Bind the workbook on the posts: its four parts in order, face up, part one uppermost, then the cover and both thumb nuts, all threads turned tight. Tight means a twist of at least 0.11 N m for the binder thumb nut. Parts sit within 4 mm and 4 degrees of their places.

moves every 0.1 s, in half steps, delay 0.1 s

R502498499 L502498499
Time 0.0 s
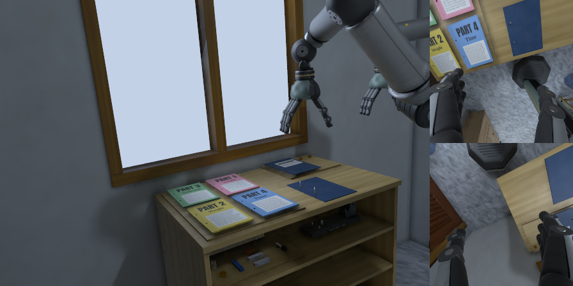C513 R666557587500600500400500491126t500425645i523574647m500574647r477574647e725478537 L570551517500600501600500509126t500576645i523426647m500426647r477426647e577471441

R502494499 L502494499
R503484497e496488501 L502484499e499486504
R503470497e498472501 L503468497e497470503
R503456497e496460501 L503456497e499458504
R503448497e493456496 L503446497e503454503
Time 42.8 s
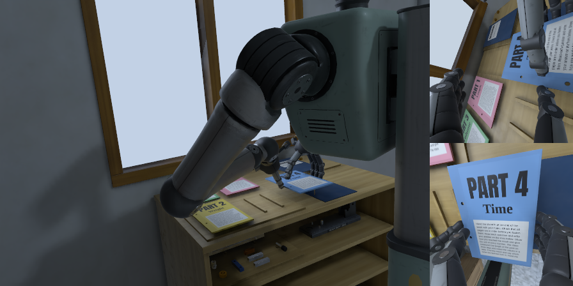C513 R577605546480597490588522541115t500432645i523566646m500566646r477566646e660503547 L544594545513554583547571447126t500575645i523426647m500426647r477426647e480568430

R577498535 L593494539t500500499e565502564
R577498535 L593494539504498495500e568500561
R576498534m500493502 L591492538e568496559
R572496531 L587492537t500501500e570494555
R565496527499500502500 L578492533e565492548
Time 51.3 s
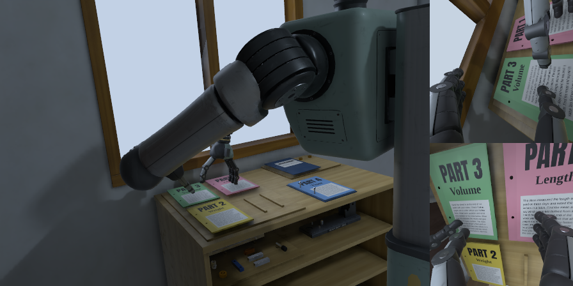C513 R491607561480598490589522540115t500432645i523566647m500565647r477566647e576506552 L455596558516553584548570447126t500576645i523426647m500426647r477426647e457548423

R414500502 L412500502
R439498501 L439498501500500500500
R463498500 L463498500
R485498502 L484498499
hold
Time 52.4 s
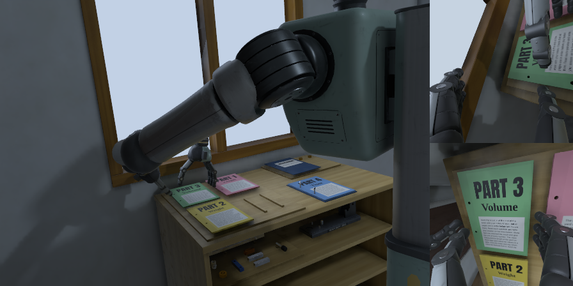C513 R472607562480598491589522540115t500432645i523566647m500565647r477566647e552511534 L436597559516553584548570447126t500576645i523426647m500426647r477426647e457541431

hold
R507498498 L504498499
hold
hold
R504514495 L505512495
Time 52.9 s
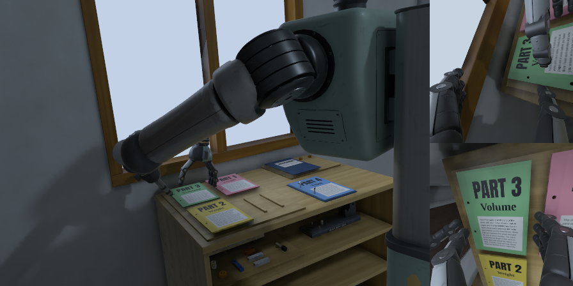C513 R473607562480597491589522540115t500432645i523566647m500565647r477566647e553511535 L436597559516553584548570447126t500576645i523426647m500426647r477426647e457541431

R503530490 L507524491500498500500
R503532490 L507528491
R501522496 L505520497
R501512496 L508512500
R500504494 L510504501
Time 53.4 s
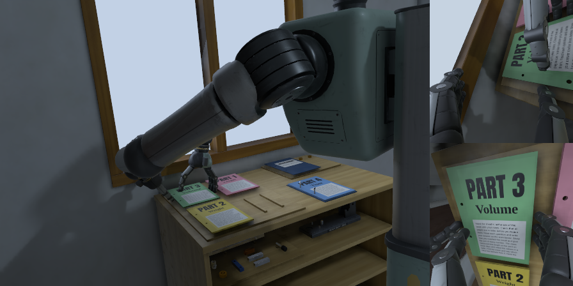C513 R472614561480598491589522540115t500432645i523566647m500566647r477566647e551515533 L437603558516553584549569447126t500576645i523426647m500426647r477426647e458544431

R497500495 L512500501
R496500493m500499500 L513500504
R494500492 L512498503
R496498493 L513498504
Rm500496501r500497501
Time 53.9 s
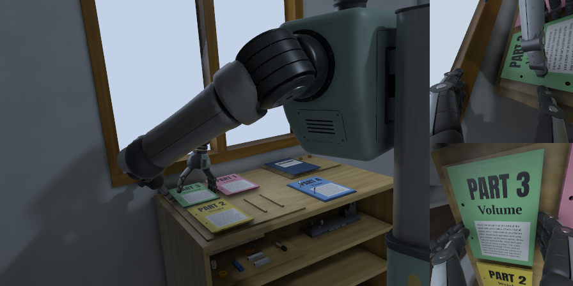C513 R471614560480598492589521540119t500432645i523569646m500569646r477569646e548517529 L438603558515553583548570447126t500575645i523426647m500426647r477426647e458544431

R500494494i500496501m500495501r500495502 L512496503t500501499
R500490494i500495501m500494501r500494502 L512490503
R500484494i500494501m500493501r500493502 L510484503t500502499
R502478492i500493502m500492502r500492502 L510478503t500501500
R502476492r500492502 L510478503
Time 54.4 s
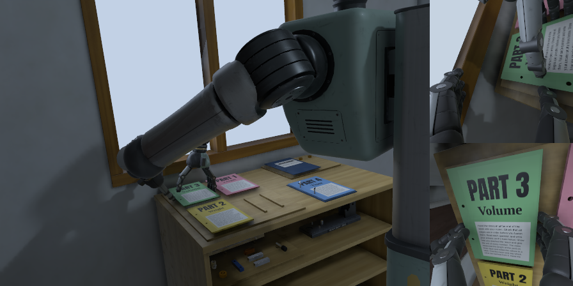C513 R471613560480598492589521540119t500432645i523568646m500569645r477569646e547516529 L438601558515553583548570447126t500576644i523426647m500426647r477426647e458544431

R500482492i500494502m500492502r500492502 L512484503
Ri500494502r500492502
Rm500492502r500491502 Lt500499501
Ri500494501
Ri500494501 Lt500498501
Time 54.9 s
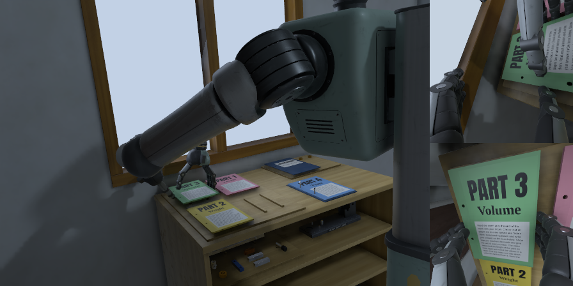C513 R471610560481598492589521540117t500432645i523567647m500567646r477567646e549514531 L438599558515553583548570447126t500577645i523426647m500426647r477426647e457543430

R502490492i500494501m500492502r500491502 L516488502
R509480492 L524478505e498496499
R521470491 L538472505e495498495
R540466493r500491503 L557468506t500499500
R558472494 L575472507
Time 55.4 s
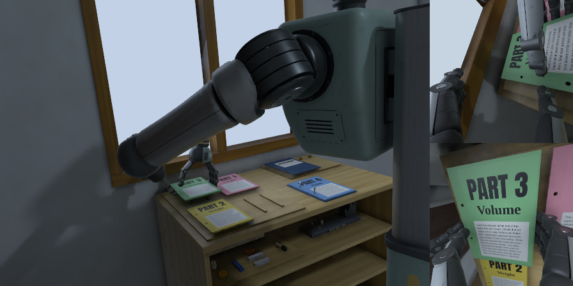C513 R475607560481598492589521540116t500432645i523566646m500566646r477567646e553511536 L442596558515554583547570446126t500576645i523426647m500426647r477426647e456542428

R576482495 L594484506
R587492496m500492502 L605494505
R590494497r500491502 L609496506
R593494495i500494502 L610494507503498497500
R589494494 L609496504
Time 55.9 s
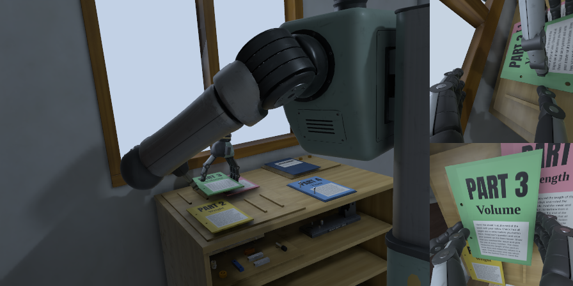C513 R498605561481598492589521540116t500432645i523566646m500566646r477566647e577505553 L464593559515554583547570446126t500575645i523426647m500426647r477426647e457548423

R589494494 L609496504t500501500e521524508
R590494497499500504500 L611496505
R588494496m500493502 L609496504
R588494496e586492512 L610496502
R590494497i500494501e586488506 L611494505
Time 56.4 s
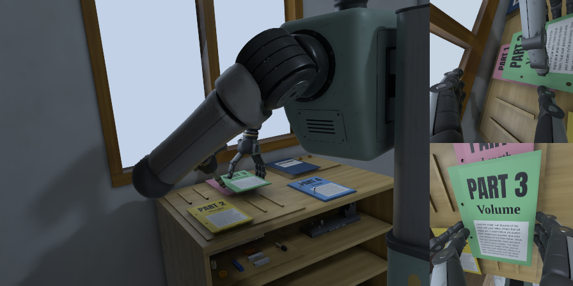C513 R524605561480598492589522540116t500432645i523566647m500566647r477566647e603504560 L490594560514554583547570446126t500576645i523426647m500426647r477426647e462554424

R588494496 L609496504
R587494496m500493502r500492501 L607494504503500497500
R588496496 L610496502
R588496496501500502500 L610496502t500499500e542522529
R589494494 L608494502e541520530
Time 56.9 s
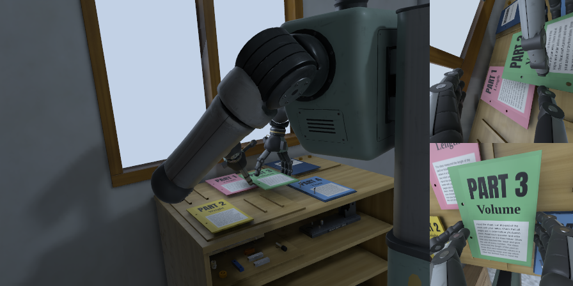C513 R550605561480598491589522539116t500432645i523566647m500566647r477566646e628502560 L517594560515554583546571446126t500576645i523426647m500426647r477426647e471560430

R588494496 L608494502e547520532
R588496496r500493502 L608494500e551520531
R587496496 L606494501e553516534
R588494496 L608494502e555514534
R588494496 L606494501e556512537
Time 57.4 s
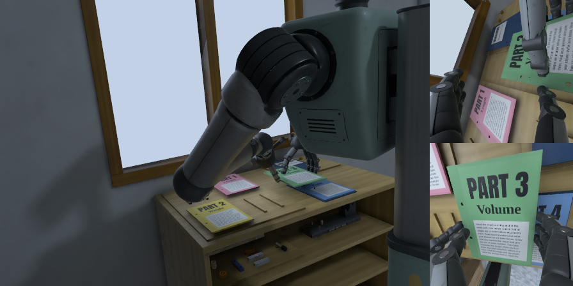C513 R578605561480598492589522539116t500432645i523566646m500566647r477566647e658503549 L545594561515554583546571446126t500576645i523426647m500426647r477426647e484565440

R588496496 L606494501e558508537
R588496496m500493501 L606494501
R584496497 L602494500
R576496495 L594494500
R564496495 L579494500503498497500
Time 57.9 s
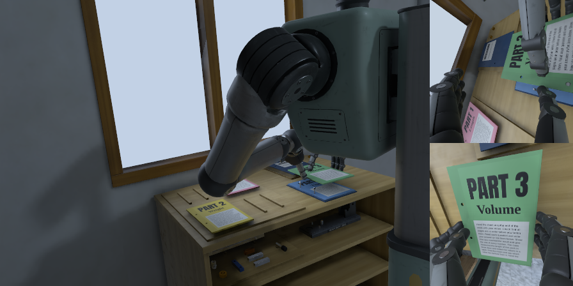C513 R603605562479598492589522539116t500433645i523566646m500566647r477566647e677506534 L570594562515554583546570446126t500575645i523426647m500426647r477426647e498566448

R545496496 L562494501
R528496496 L546494501
R514494496 L529494500
Rm500492502 L517494499
Ri500493502 Lt500501500
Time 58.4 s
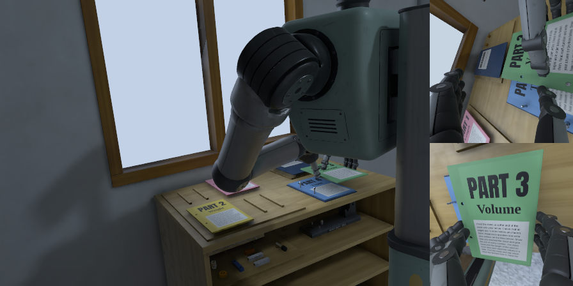C513 R612605562479598492589522539116t500433645i523566646m500566646r477566647e682507528 L579594562515554583545571446126t500576645i523426647m500426647r477426647e504566451

hold
hold
R484498491 L500496494504496495500t500499501
R471500485501498502500 L489496488e485498496
R457500477i500493501 L474498480504496495500
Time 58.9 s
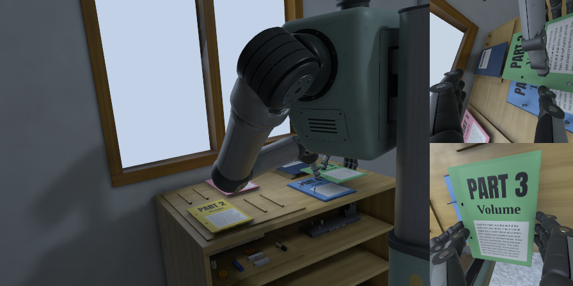C513 R610605561480598492589522539116t500433645i523566647m500566647r477566647e681507528 L578594561514554583546571446126t500577645i523426647m500426647r477426647e504566451

R445500474501498502500 L463500477
R442502471501496502500 L458502473504496495500t500499500
R442504471 L459502476504494495500t500499500
R455506477499498504500 L472506482
R470508483499498504500 L487508488e488500492
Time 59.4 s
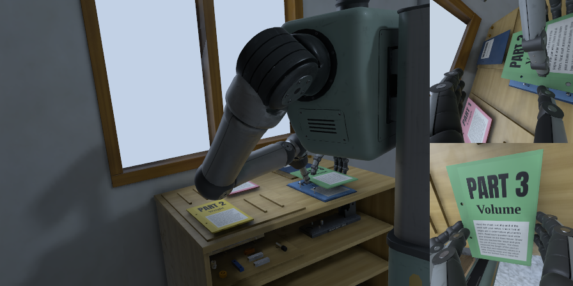C513 R599607556480598492588521541116t500433645i523566646m500566647r477566647e676506535 L565596555513553584547571448126t500576645i523426647m500426647r477426647e494567445

R482510491 L499510496e496498501
R490510493 L506508500
R491508493 L508506500
R491506493 L508504500
hold
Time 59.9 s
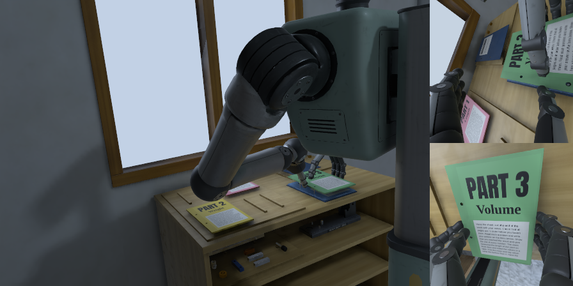C513 R597611555480598492588522542116t500433645i523566646m500566647r477566647e673506538 L564600554513553584547571448126t500575645i523426647m500426647r477426647e491567443

Ri500492502m500492501 L508498500
R491496495
hold
hold
R491496493 L508496500t500500499
R491500493499498502500 L508500500502496494500
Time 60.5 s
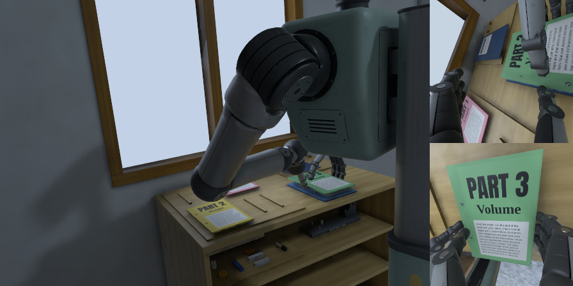C513 R597611555480598492588522542115t500433645i523566646m500566646r477566647e673506538 L564600554513553584547571448126t500575645i523426647m500426647r477426647e491567443

R491502495 L508500500
Rm500493502 L508498500
R491498495499500502500 L508498500
R489498495i500493502 L506498500502498494500t500500501
R489500495 L506500500
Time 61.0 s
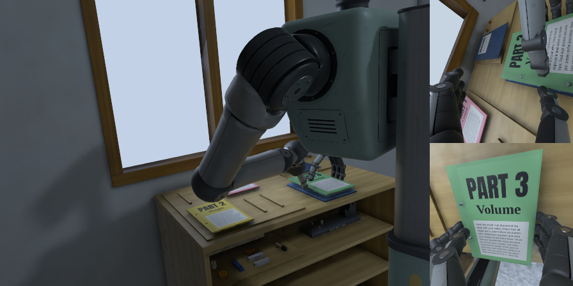C513 R597612555480598491588521542116t500433645i523566646m500566646r477566647e672506539 L564601554512554584547571448126t500576644i523426647m500426647r477426647e491567443

R491502493m500493502 L508502500
R493504494i500493502 L508504500
R491504493 L508504500
R491506495 L509504498
R491506495 L509504498
